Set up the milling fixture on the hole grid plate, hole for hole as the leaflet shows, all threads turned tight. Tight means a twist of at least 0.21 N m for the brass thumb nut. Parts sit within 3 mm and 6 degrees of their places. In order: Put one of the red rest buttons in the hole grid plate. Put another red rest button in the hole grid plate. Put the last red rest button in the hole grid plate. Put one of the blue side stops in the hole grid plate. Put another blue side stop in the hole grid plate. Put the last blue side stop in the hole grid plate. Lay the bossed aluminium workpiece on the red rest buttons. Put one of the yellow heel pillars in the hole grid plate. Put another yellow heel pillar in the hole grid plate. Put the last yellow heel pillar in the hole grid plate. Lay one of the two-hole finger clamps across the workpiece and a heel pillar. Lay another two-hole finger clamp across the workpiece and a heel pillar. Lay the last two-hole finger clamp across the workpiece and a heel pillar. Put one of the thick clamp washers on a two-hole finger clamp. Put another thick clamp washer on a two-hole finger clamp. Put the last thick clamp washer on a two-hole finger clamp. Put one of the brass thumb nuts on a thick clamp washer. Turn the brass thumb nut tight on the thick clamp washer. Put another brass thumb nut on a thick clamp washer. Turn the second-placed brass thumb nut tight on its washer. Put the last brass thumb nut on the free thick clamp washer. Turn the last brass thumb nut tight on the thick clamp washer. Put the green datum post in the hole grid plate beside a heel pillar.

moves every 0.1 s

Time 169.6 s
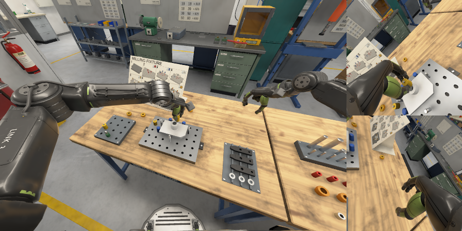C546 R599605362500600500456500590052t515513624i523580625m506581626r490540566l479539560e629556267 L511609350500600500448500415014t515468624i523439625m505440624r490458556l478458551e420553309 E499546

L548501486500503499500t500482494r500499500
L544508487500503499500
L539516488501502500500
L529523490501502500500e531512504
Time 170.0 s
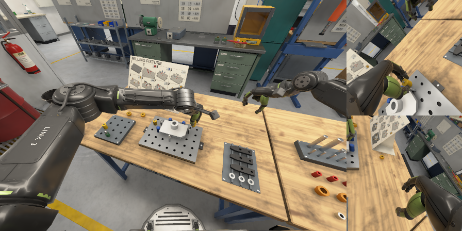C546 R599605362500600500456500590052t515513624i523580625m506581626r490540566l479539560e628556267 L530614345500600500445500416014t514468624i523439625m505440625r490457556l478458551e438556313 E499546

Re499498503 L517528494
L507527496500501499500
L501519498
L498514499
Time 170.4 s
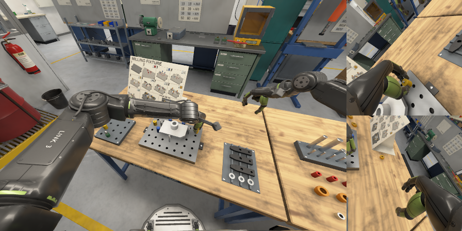C546 R598606362500600500456500590052t515513624i523580625m506581626r490540566l479539560e628555267 L533626344500600500444500417014t514468624i523439625m505440625r490457556l478458551e443562314 E499546

L499508499
L499504498
Lm501508498
hold
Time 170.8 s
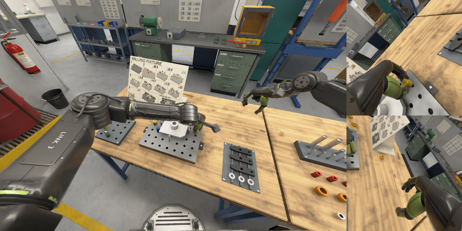C546 R598606362500600500456500590052t515513624i523580625m506581626r490540566l479539560e628556267 L533628343501600500444500417014t514468624i523439625m506439625r490457556l478458551e443564313 E499546

hold
hold
Lm499509496
L498498499
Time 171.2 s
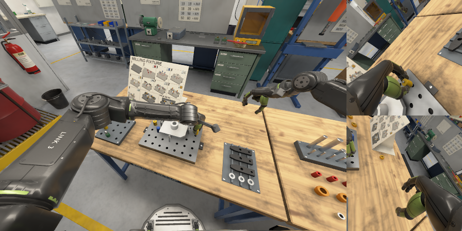C546 R599606362500600500456500590052t515513624i523580625m506581626r490540566l479539560e628556267 L533628343501600500444500417014t514468624i523439625m506439626r490457556l478458551e443564313 E499546

hold
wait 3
Lt503483494m500509496
hold
L499499499
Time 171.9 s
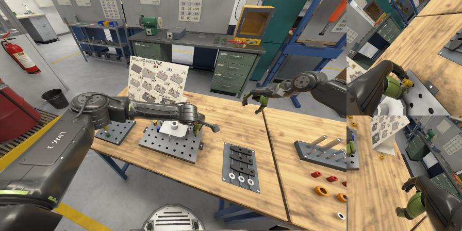C546 R598606362500600500456500590052t515513624i523580625m506581626r490540566l479539560e628556267 L533627344501600500444500417014t514468624i523439625m506439626r490457556l478458551e443564313 E499546

hold
hold
hold
L499500498
L500501498
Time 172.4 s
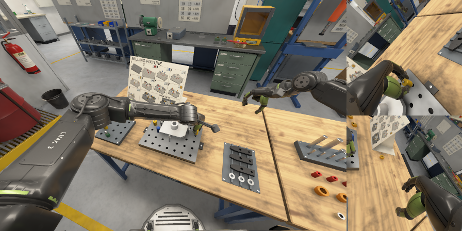C546 R598606362500600500456500590052t515513624i523580625m506581626r490540566l479539560e628556267 L533628343501600500444500417014t514468624i523439625m506439625r490457556l478458551e443564313 E499546

L500502498
L499502499
L499501499
L499501499
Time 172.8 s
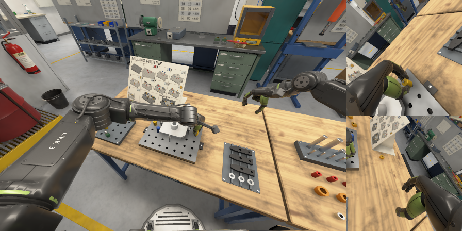C546 R599606362500600500456500590052t515513624i523580625m506581626r490540566l479539560e628556267 L533629343501600500444500417014t514468624i523439625m506439625r490457556l478458551e443565313 E499546

L499501499
L499501499
L499501499
L499501499
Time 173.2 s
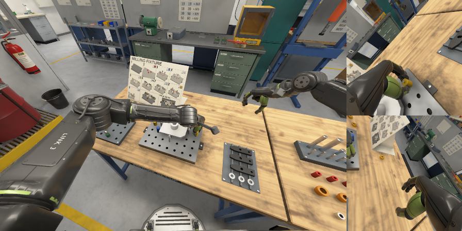C546 R599606362500600500456500590052t515513624i523580625m506581626r490540566l479539560e628556267 L533630343500600500444500417014t514468624i523439625m506439625r490457556l478458551e443566313 E499546

L499502499
L499503499
L499504499
L499504499
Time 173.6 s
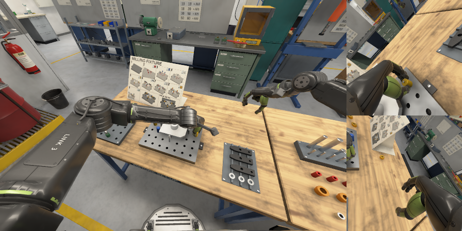C546 R599606362500600500456500590052t515513624i523580625m506581626r490540566l479539560e628556267 L533632343501600500444500417014t514469624i523440625m506439625r490457556l478458551e443567313 E499546

L499502499
hold
hold
L499499499
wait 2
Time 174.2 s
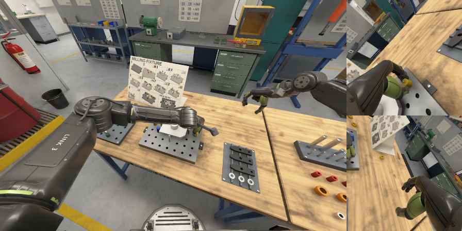C546 R599606362500600500456500590052t515513624i523580625m506581626r490540566l479539560e628556267 L533632343501600500444500417014t514469624i523440625m506440625r490457556l478458551e443568313 E499546

L499499499t503482494i499509497m499509496
Lt502489497i499505498m500505498
Lt500498500i500501500m500501500
Lt500502500i500498500m500498500
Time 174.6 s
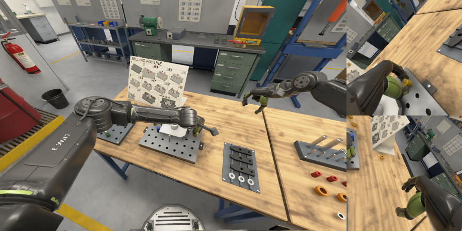C546 R599606362500600500456500590052t515513624i523580625m506581626r490540566l479539560e628556267 L533632343501600500444500417015t515470624i523440625m506440625r490457556l478458551e443567313 E499546

Lt500503500i500496500m500496500
Lt500505500i500492500m500492500r500501501l500501501
Lt500506500r500502504l500500503
Lt500503500l500501504
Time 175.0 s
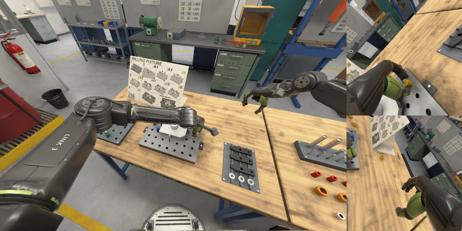C546 R599606362500600500456500590052t515513624i523580625m506581626r490540566l479539560e628556267 L533633343501600500444500417027t514475624i524433625m506433625r490458557l478459552e443568313 E499546

Lr500501507l501503504
L499496499r500501505l501502505
L499487499r500501504
L498479499500500501500r500500502
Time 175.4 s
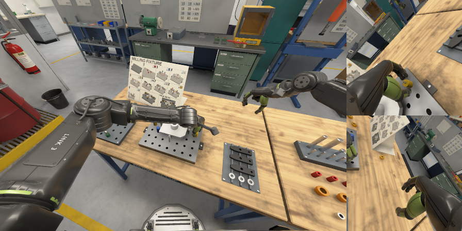C546 R599606362500600500456500590052t515513624i523580625m506581626r490540566l479539560e628556267 L533630343501600500444500417030t514476624i524431625m506431625r490460564l479461558e443566313 E499546

L494474500500499501500r500500502l500500502
L486473500500498500500l500500501
L471476502500498500500e476483499
L458482504500497500500
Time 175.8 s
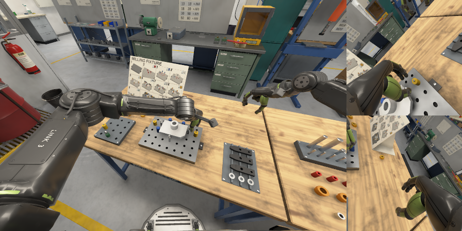C546 R598605362500600500456500590052t515513624i523580625m506581626r490540566l479539560e628555267 L526619344500600500446500416030t514476624i524431625m506431625r490460566l479461559e436559313 E499546

L450489504500497500500
L447494504500497500500
L445497505500496500500e456495486
L445499505499496500500
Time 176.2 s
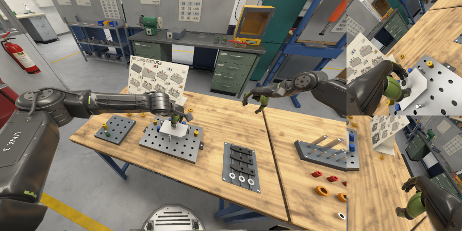C546 R599605362500600500456500590052t515513624i523580625m506581626r490540566l479539560e629555267 L504616347500600501451501413030t514476624i524431625m506431625r490460566l479461559e417557308 E499546

L445500505499496500500
L445501504500496500500
L444499505500495500500e462498475
L444499505499495500500e465497474
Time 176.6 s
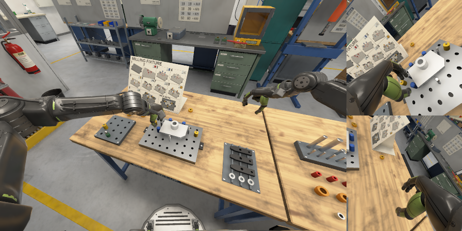C546 R599606362500600500456500590052t515513624i523580625m506581626r490540566l479539560e629556267 L480617350500600500457500410030t514476624i524431625m506431625r490460566l479461559e398557298 E499546

L445499505500495500500e468498473
L444500505500495500500e471499472
L444499505500495500500e474499472
L444499505500496500500e477499472
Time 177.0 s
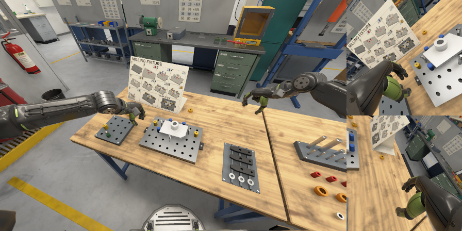C546 R599606362500600500456500590052t515513624i523580625m506581626r490540566l479539560e629556267 L455618353500600500464500407030t514476624i524431625m506431625r490460566l479461559e385557284 E499546

L445500505500496500500e480500474
Re498501502 L445500505500495500500e484500475
L445500504500496500500e486500476
L446500505500497500500
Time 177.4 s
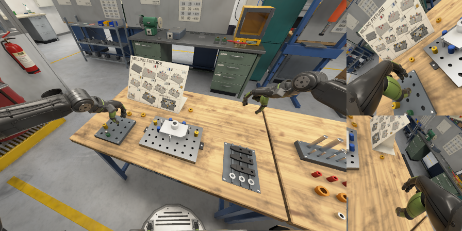C546 R599605362500600500456500590052t515513624i523580625m506581626r490540566l479539560e629555267 L431617356500600500469500405030t514476624i524431625m506431625r490460566l479461559e377556272 E499546

L447503505500497500500
L451508504500497501500
L459512504500497501500
L471516503500498500500
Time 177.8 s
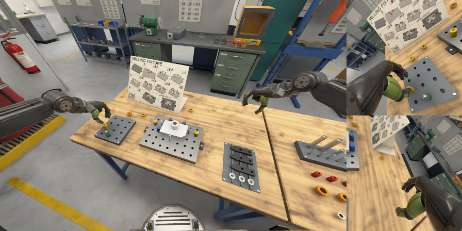C546 R599605362500600500456500590052t515513624i523580625m506581626r490540566l479539560e629555268 L410621358500600500474500404030t514476624i524431625m506431625r490460566l479461559e374558266 E499546

L485520500
L495521499500499500500
L499519499
L500515499
